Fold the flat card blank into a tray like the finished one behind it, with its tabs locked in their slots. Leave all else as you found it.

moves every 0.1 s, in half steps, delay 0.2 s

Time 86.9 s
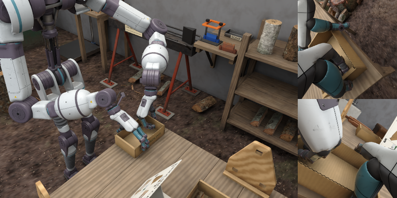C538 R487740469510599492574487434119t520461635i529655635m505652638e350716498 L511737496544590503563467571005t522454651i530428653m506429653e516663621

hold
Rt502503502i502494504
R502512501t501502501i501497502
R502510501t500500499i499500500
R503502500i500500499
R503490500t500500499i500500499m500501499
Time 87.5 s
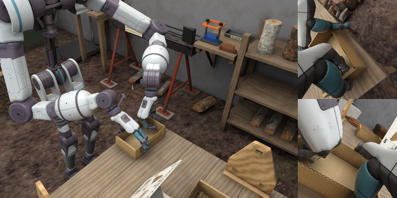C538 R487740469510599492574487434119t520460635i529656635m505652638e350716498 L512737495544590503562467571005t522454651i530428653m506429653e516663620

R503462500t500499499i501500499m500502498
R500436500500496500500t500498498i500502498m500503497e515492479
R499428502500490500500t501495496i501504496m500507494e511488465
R499442502500480503500 Lt502479492i500511496m500504498
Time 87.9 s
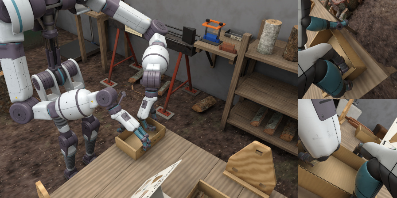C538 R488735468510599492574487434119t519459633i528656634m505653637e351716497 L512737495544590503562467571005t522453651i530427653m506428653e516664620

R502462501503470503500t502498498i501502498 Lt501483494i500509497m500502499
R503480500503464503500t501502502i501498502m500499502 Lt502480493i500511497m500503499
R504490498503460503500t501507505i501494506m500494506 Lt502478491i499513495m500505498
R506492499503458503500t501509509i500491509m500491509 Lt503476490i499514495
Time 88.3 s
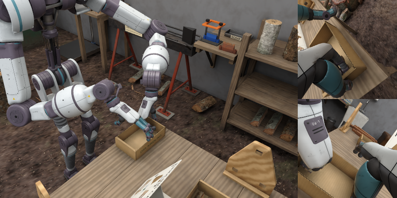C538 R488724469510599494584488447119t520455630i529660630m505659632e352713489 L512737495544590503562468571006t522453651i530426653m506428653e516664620

R510490500504458501500t500511510i500490510m500489510 Lt503475490i499516495m501507498
R513492500504458501500t500511509i500489509m500489509
R516492500503460500500t500510507i500489509m500489509 L500504500
R517492501502460501500i500488508m500489508
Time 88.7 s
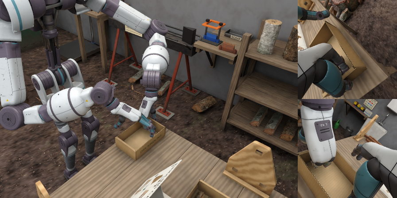C538 R490722469509600498597490477119t521468641i530648642m505647644e351706473 L512737495544590503562468571005t522453652i529427654m506428653e516664620

R519494502503458503500t500504502i500488507m500488507
R522492502504458501500t500503501i500488506m500488505
R523494503504458501500t500503501i500489505m500488503
R526496506503460503500t500505503i500490503m500495501
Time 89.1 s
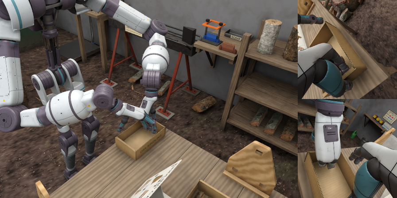C538 R493720470508600501599492506119t521476646i530634651m505633653e354699463 L512737495544590503562468571005t522453652i529427654m506428653e516664620

R528496507503460503500t500508505i500494502m500497501
R528496507503458503500t500509505i500499500m500496500
R525496507504458501500t500511504i500499500
R525496507504460501500t500501500i500498500m500499500
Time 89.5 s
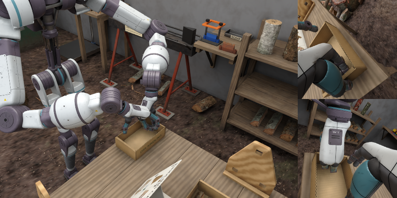C538 R498719472506600505594493534119t521483650i530625654m506626654e363693456 L512737495544590503562468571005t522453652i529427654m506428653e516664620

R525498510503460503500t500503501i500495501m500499500
R528498510502460501500t500504501i500499500
R527506511502466501500m500499500
R521514512502474501500i500502500
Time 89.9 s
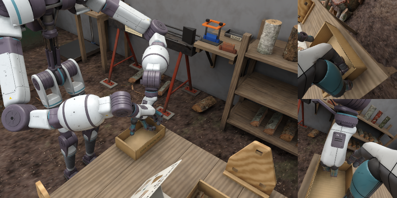C538 R503718474503600508580493560113t521489652i530621655m506623654e374688453 L512737495544590503562468571005t522453652i529427654m506428653e516664620

R514522511502486501500
R508526509
R503520505
hold
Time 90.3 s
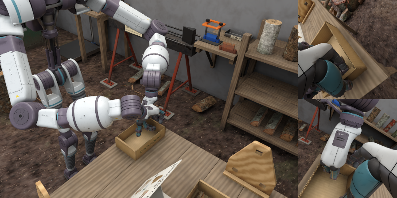C538 R506722476501600509572493569111t521492653i530624655m506623654e380687454 L512737495543590503562468571005t522453652i529427654m506428653e516664620

R500500500
hold
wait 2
R498508499 Lt502478491i500512495m500505498
R498516499 Lt502480493i500511496m500504499
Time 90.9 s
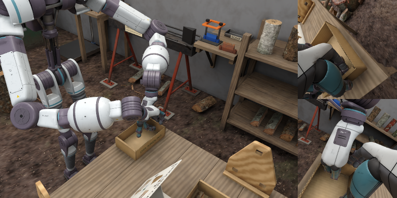C538 R507723476501600509572493569111t521492653i530624655m506623654e380687455 L512737495543590503562468571005t522453652i529427654m506428653e516664620

R497526497 Lt502482494i500509497m500503499
R497530497 L500506500t502484494
R495532496 L500508500t501484495i500508498m500502499
R495536496499500502500i500499500 L500510500t501485495i500508497
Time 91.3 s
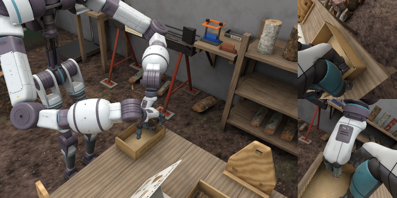C538 R506727476502600509572492569111t521492653i530624655m506623654e379688455 L512737495544590503562468571006t522454652i530427654m506428654e516664620

R495538496 Li500508497
R498536499i500495501 L501510498t502485495i500507497
Ri500492502 Lt502486495i500507498
R502530504i500489503
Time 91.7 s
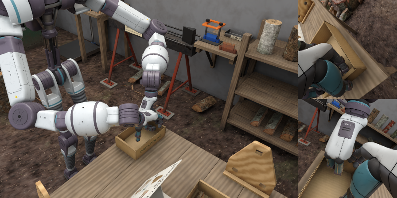C538 R505729475505599512572488569114t521492653i530630653m506623654e377689456 L512737495544590503562468571006t521454652i530427654m506428653e516664620

Ri499488503 Li500506498m500501500
Ri499486503
Ri500485503
R502526501i500484504 Lt502485495
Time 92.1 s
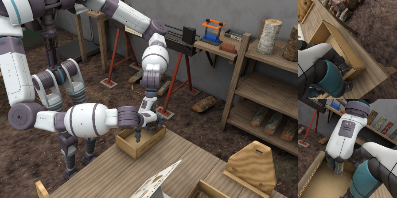C538 R505729475506599514572486568114t521493653i530630653m506623654e376690457 L512737495544590503562468571007t521455652i530427653m506428653e516664620

Ri500483504 L504504498500500500500
Ri500483504
Ri499482504
Ri499481504
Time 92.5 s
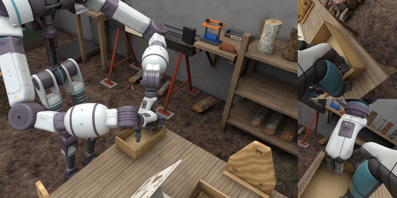C538 R505729475506599514572486568113t521493653i530628653m506623654e376690457 L512738495544590502562468572007t521454652i530427653m506428654e516664620

hold
Ri500481503
Ri500480503
hold
Ri499480503 Lt502487496
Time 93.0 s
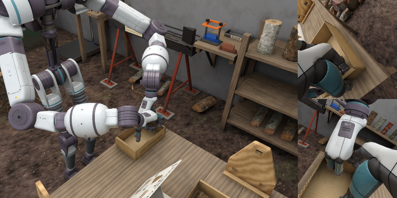C538 R505729475506599514572486568111t521493653i530626654m506623654e376690457 L512737495544590502562468572006t521454652i530426653m506427654e516664620

R498524499 Lt501494498i500503499
R498514499 L501506498t500501500i500501500m500501500
R494496495i500480503 L501504498i500499500m500499500
R488474493488500508500i500480503 L503500500503502500500
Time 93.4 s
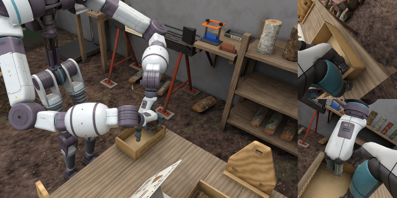C538 R506728476505599513572487568111t521492653i529624654m506623654e377690456 L511738495544590502562468572007t521455652i530426654m506427654e516664620

R470458483489504501500i500494501 L503486500t501500500i500498500m500498500
R448450478489506491500i500513498 L500468500t500501500i500498500m500498500
R418466467491510485500i500516497 L496456505t500506500i500494500m500493500
R399478462491512480500i501512498 L495442506499500502500t500513500i500490500m500490500
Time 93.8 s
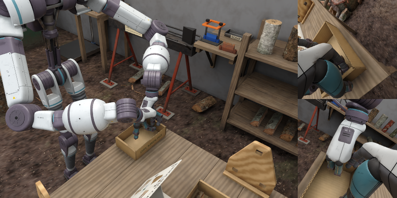C538 R500721472506600507573491567104t521492653i529611657m506623654e370688452 L512734494544590503563467571011t521456652i530424654m506425654e517663620

R392482456491516477500 L496438520493500502500t500514501i500488501m500488501
R388488458489516476500i501500500 L498444540483500505500t500511501m500490501
R389486459489514476500 L497460570474500507500i500497501m500495501
R392486459489514476500 L497468593467502509500t501500500i500503500m500501500
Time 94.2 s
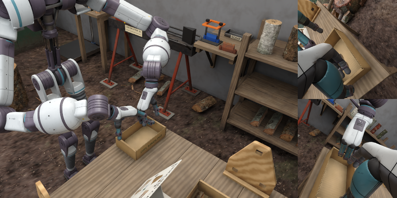C538 R480716463523597498578483560110t521492653i530623655m506623654e340689450 L511722498543590498563472572037t521470653i530412654m506413655e518658627

R402486462491514477500 L496476597464504509500t500502500i500499500m500499500
R418492467492512481500 L495482589467504509500t501500500i500501500m500501500
R445496476494508488500 L497490564475502505500t500504500i500496500m500497500
R473502483498504493500 L500496538486502504500t500507500i500494500m500494500
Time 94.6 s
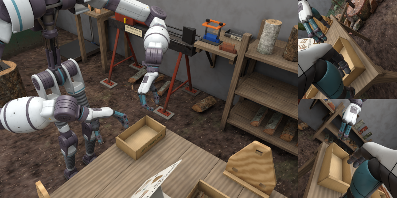C538 R461712455538592489580474554110t521492653i530623654m506623654e311684452 L510715515537589476565493575040t521472653i530412655m506411655e514650657

L500502516493502502500t500510500i500491500m500491500
R499506494 L503504505t500511500i500489500m500489500
R500504500 Lt500510500i500491500m500491500
hold
